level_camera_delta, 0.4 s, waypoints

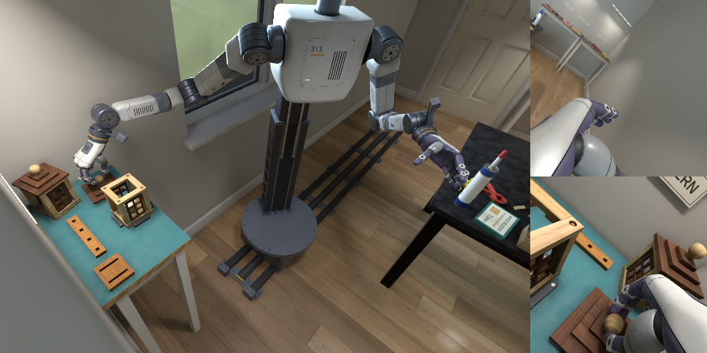R -524 752 714, 0 100 0, -56 0 -83, 22, tips 15 27 124, 24 65 125, 7 64 125, -10 40 65, -22 39 59. L 517 496 569, -55 13 -83, -83 1 55, 96, tips 15 12 123, 21 -106 124, 4 -106 125, -13 -107 122, -28 -104 102. Base. Camera 815, 6 70 71, 100 -8 0

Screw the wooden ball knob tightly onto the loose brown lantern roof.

R500503500500519500485t501507498i500496499m500496499r500500496l501500496 L500500500 B500500500
